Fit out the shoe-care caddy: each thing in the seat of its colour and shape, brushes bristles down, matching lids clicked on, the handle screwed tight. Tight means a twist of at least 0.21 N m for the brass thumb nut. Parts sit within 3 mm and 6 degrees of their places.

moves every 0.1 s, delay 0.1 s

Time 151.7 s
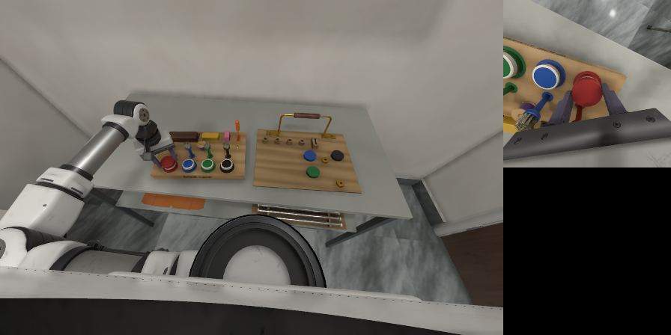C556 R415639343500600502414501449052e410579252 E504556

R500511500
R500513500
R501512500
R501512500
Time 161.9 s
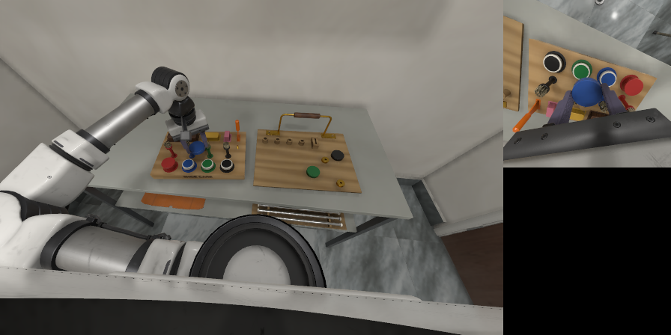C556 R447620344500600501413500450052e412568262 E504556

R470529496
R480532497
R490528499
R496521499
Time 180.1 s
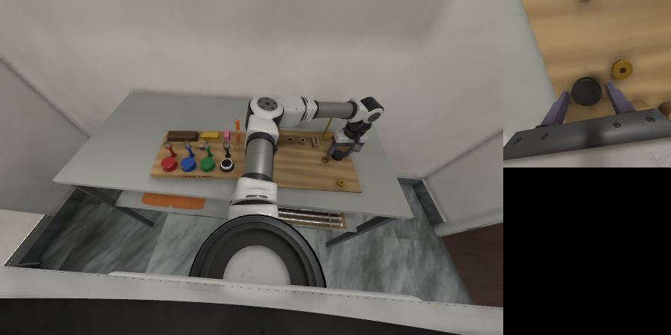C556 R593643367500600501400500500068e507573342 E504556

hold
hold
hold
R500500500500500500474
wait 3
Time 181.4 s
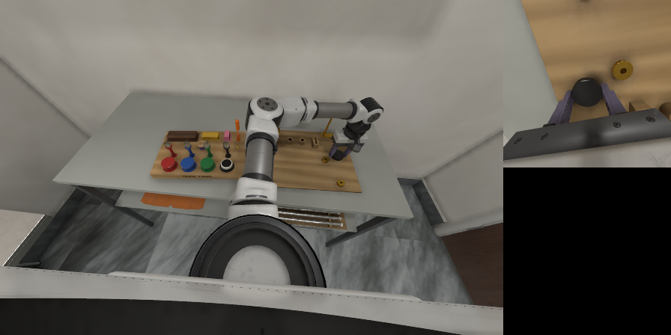C556 R593643367500600501400500500051e507573342 E504556

R485470498
R472469495
R458474493e454487498
R448481492
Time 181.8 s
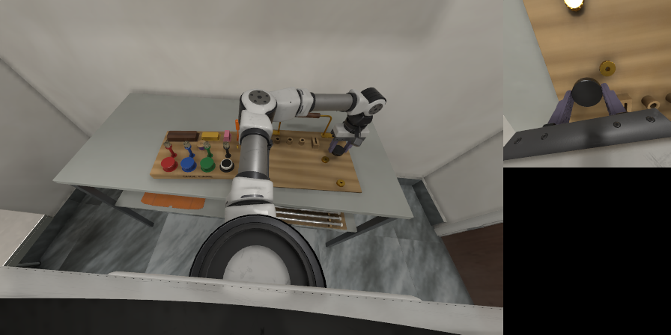C556 R587633366501600501400501500051e500567342 E504556

R443487491
R443490491
R443491491
R442490491
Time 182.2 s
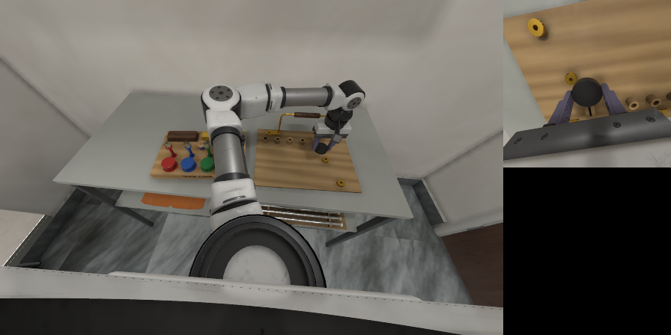C556 R566627362501600501400501500051e478563339 E504556

R442490490
R442490490
R443490491
R443491492
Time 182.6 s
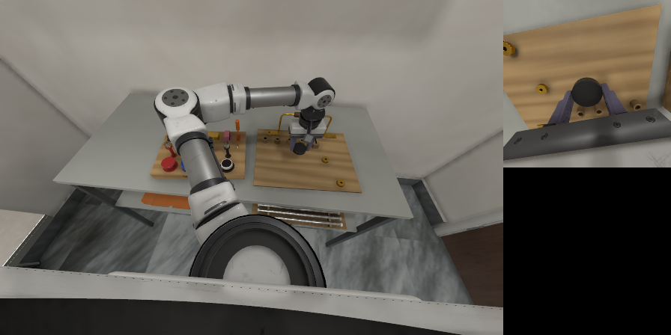C556 R542623359501600501400501500051e456560329 E504556

R443491491
R443490491
R443490491
R443490492
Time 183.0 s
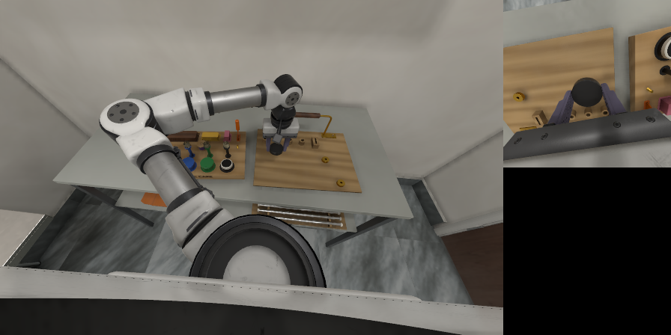C556 R519619355500600501400500501051e437558315 E504556

R443491491
R443490491
R445490491
R447492492
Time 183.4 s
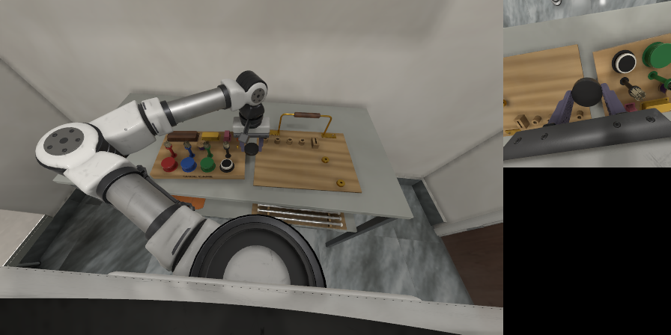C556 R495615352500600501400500501051e423558296 E504556

R456499493
R466509495
R479525497
R488536498
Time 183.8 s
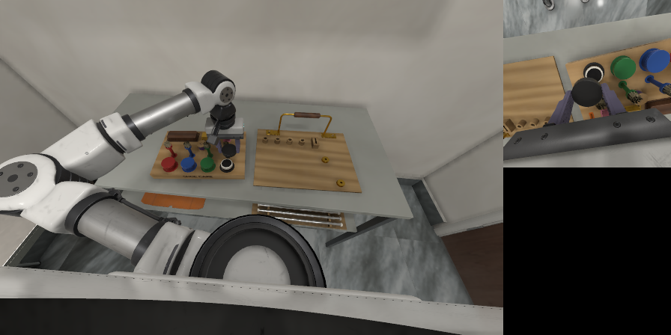C556 R477614349500600501400500501051e416559281 E504556

R495534499
R498524500
R500512500
R501505500
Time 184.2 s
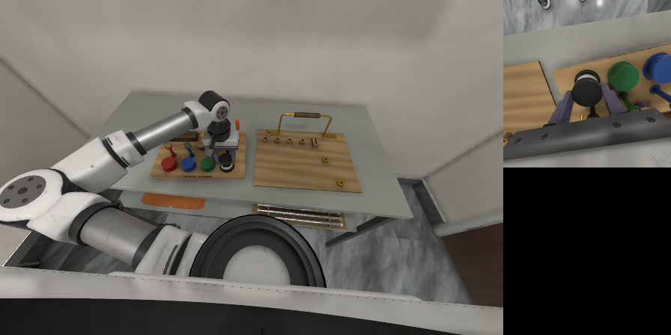C556 R473627348500600501400500500051e414565279 E504556

hold
R500500500
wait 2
R500503500
R500506500
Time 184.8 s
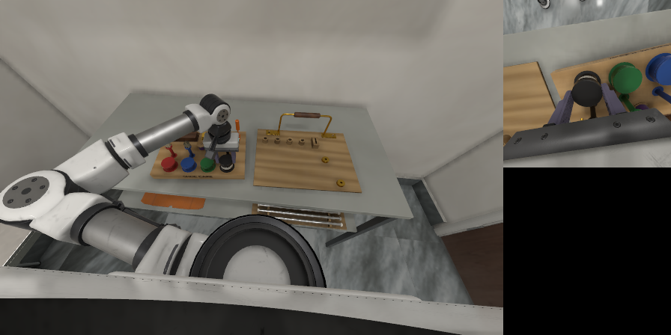C556 R474628348500600501400500500051e414566279 E504556

R500508500
R500508500
R500507500
R500507500
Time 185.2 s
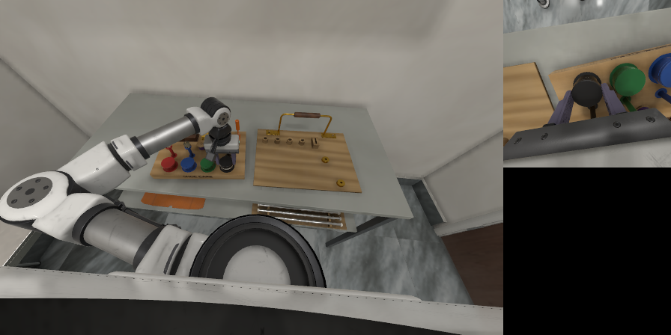C556 R473631348500600501400500500051e414567280 E504556

R500510500e500509501
R500513500
R500512500
hold
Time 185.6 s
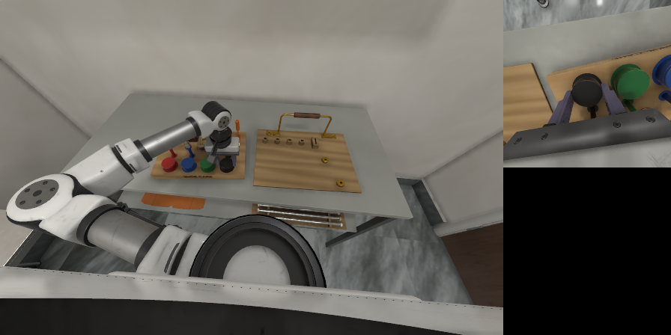C556 R473641343500600501400500500051e414577275 E504556

hold
R500506500
R500501500499500500512
R500500500
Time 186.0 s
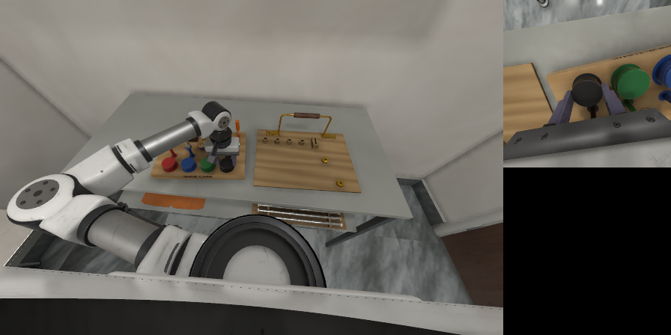C556 R473641344500600501400500500051e414577275 E504556

hold
hold
hold
hold
R500490500
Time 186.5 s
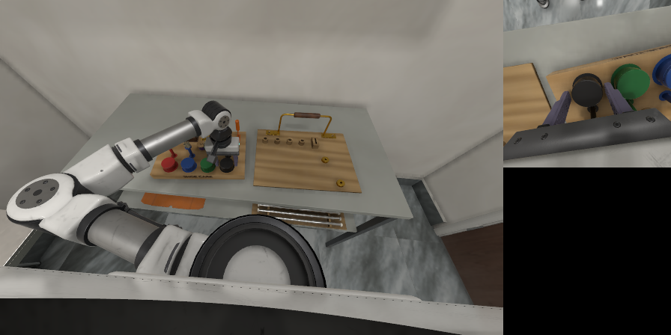C556 R473641343500600500400500500063e414577275 E504556

R500479500500500500474
R503465502
R508458505500499500500
R516459511500494500500
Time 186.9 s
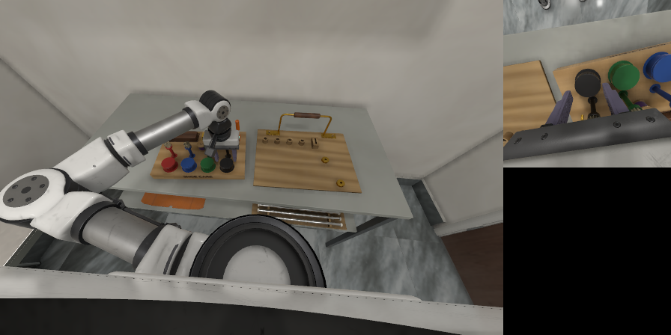C556 R474631344500600501400500499049e414573275 E504556

R524467515500488500500
R530478519500484500500
R533487520500482500500
R534493521500481500500
